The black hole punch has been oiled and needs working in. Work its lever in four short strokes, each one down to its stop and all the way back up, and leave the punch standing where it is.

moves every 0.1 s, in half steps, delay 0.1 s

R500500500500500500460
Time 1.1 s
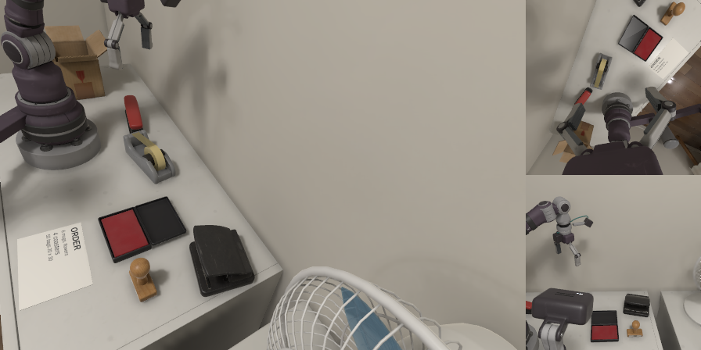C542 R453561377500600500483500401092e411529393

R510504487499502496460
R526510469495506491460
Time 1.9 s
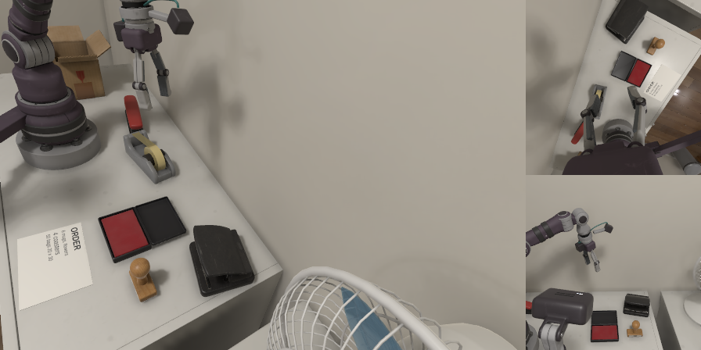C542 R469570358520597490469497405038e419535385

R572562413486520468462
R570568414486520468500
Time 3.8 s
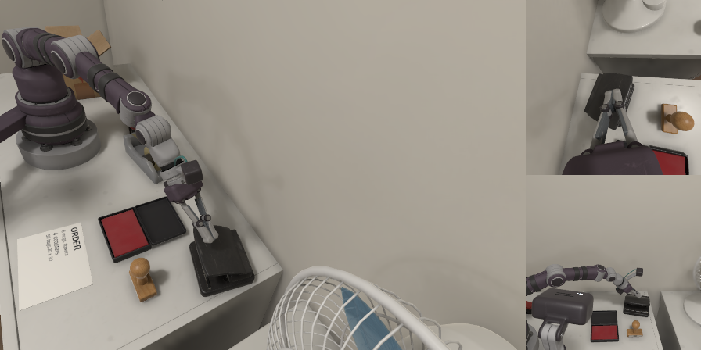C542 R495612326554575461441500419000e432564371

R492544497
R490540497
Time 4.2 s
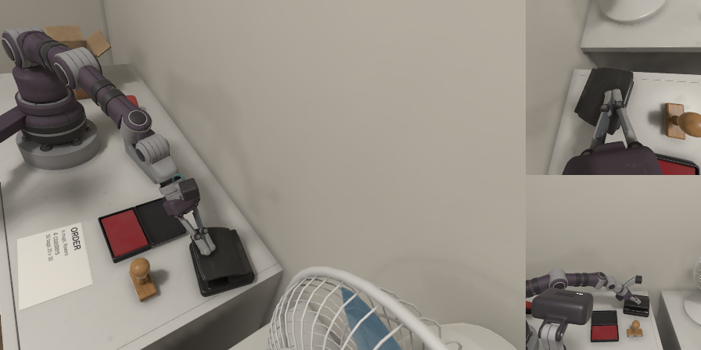C542 R494619325554574460441500419000e432567370

R498526502
R498526502
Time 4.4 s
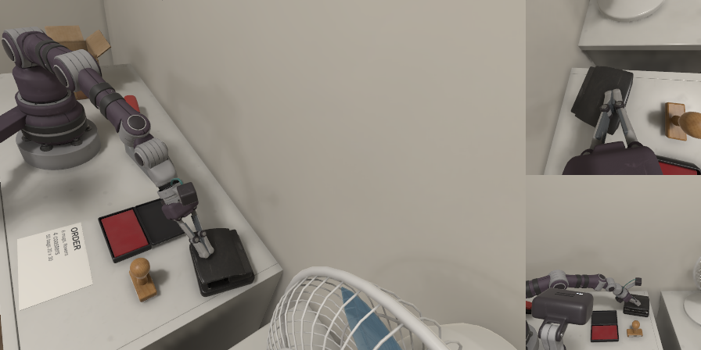C542 R494620325555574460441500419000e432567370

hold
hold
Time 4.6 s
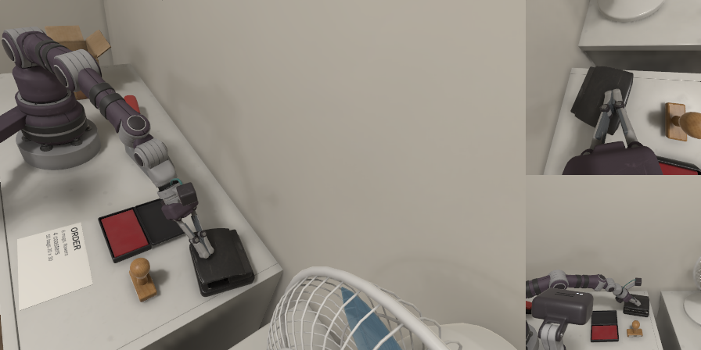C542 R494620325555573460441500419000e432567370

hold
R500506502
R503486504
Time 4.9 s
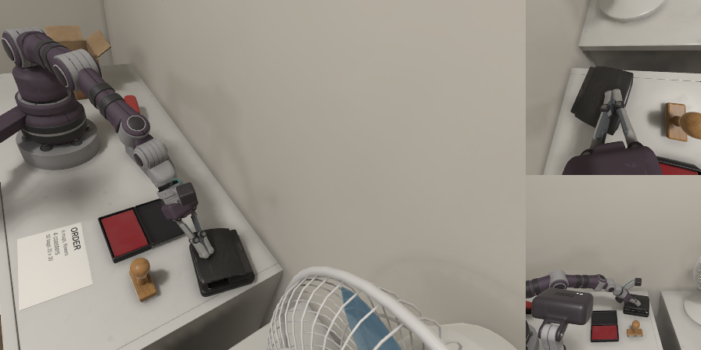C542 R494620325555573460441500419000e432567370

R507470505
R507464507
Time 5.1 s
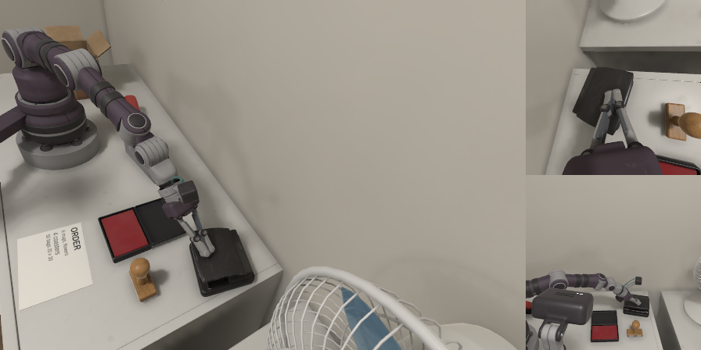C542 R495617326554574460441500419000e432566370

R505472505
R502486502500500500500
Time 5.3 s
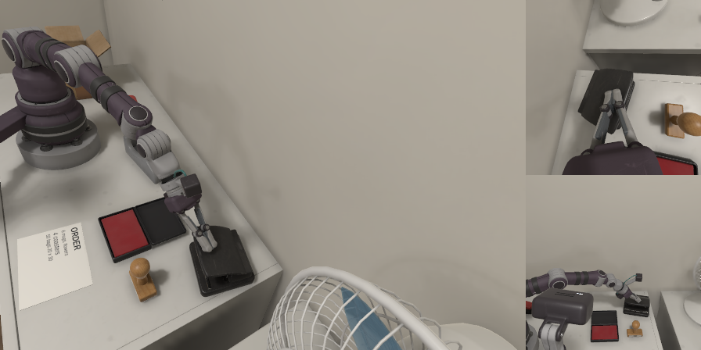C542 R495615326554574461441500419000e432565371

R498506500
R494524497
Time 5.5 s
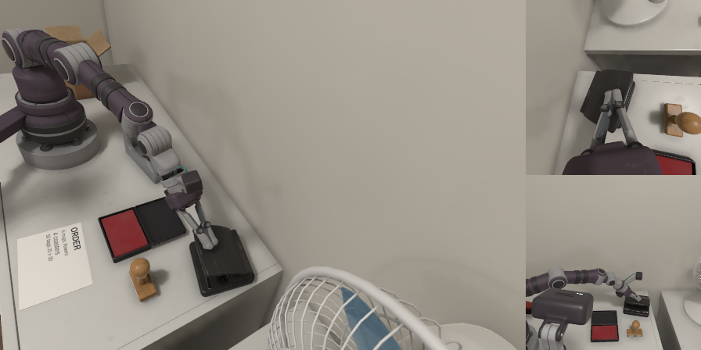C542 R495614326554574461441500419000e432565371

R493534495
R490536497
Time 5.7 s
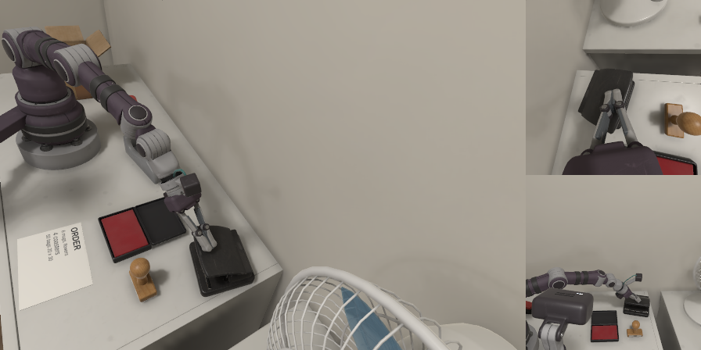C542 R495617326554574460441500419000e432566370

R492534499
R496528499
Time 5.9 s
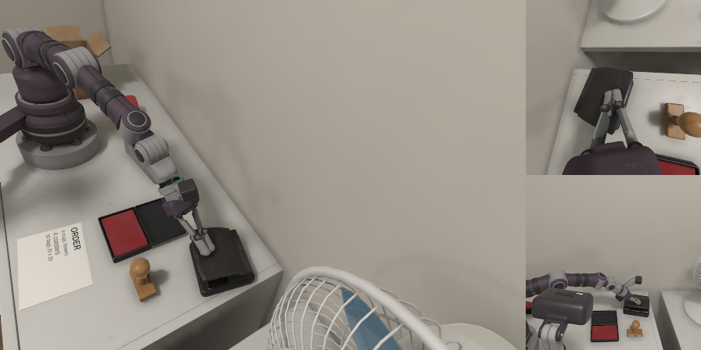C542 R494619325555574460441500419000e432566370

R498522502
R500516502
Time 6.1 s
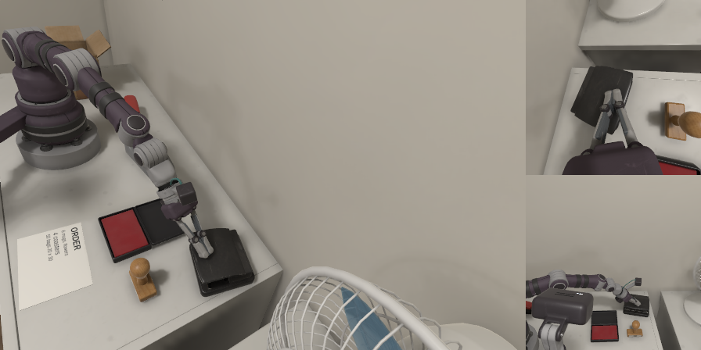C542 R494620325555574460441500419000e432567370

R502502502
R505486505
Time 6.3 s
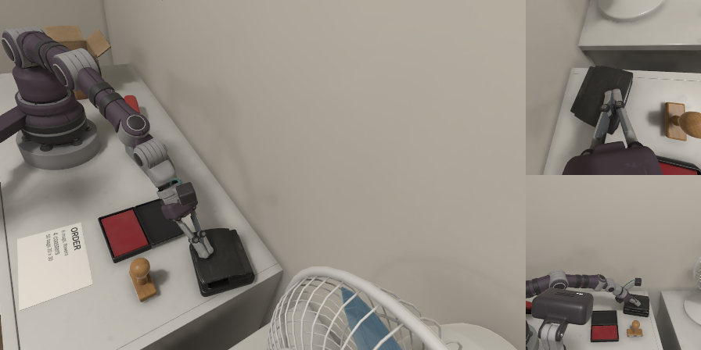C542 R494620325555574460441500419000e432567370

R509470505
R509466505
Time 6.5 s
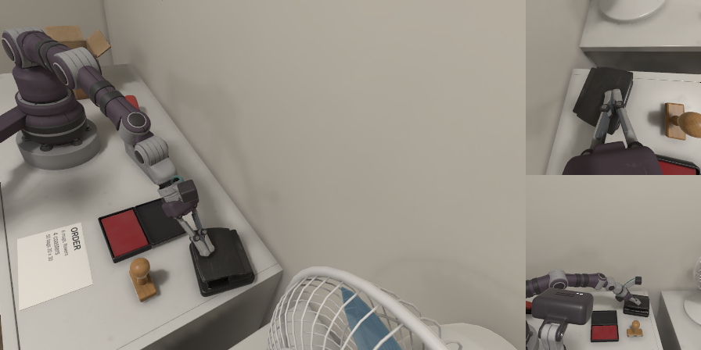C542 R495617326555574460441500419000e432566370

R505474505
R502488502
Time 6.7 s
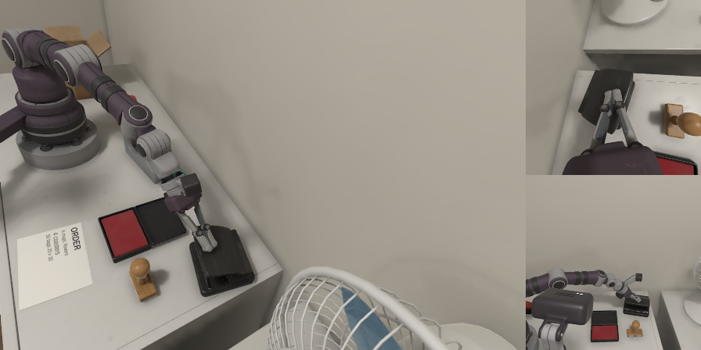C542 R495615326554574461441500419000e432565371

R498508500
R494524497
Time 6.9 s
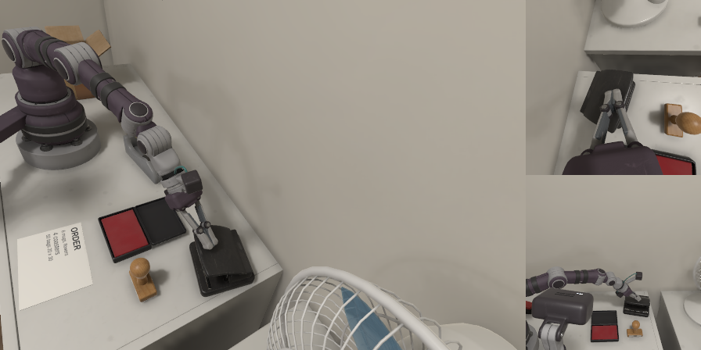C542 R495614326554574461441500419000e432565371

R493534495
R490536497
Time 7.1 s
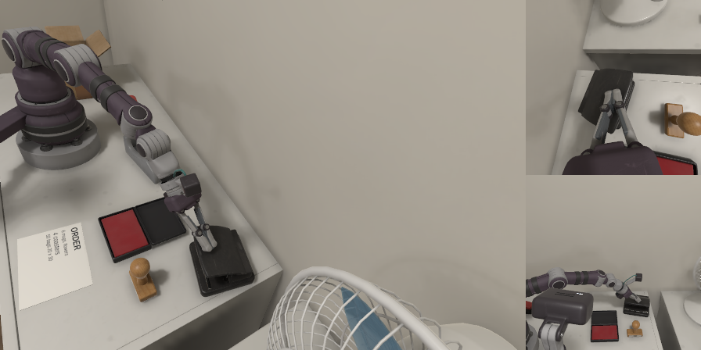C542 R495617326554574460441500419000e432566370

R492534499
R496528499
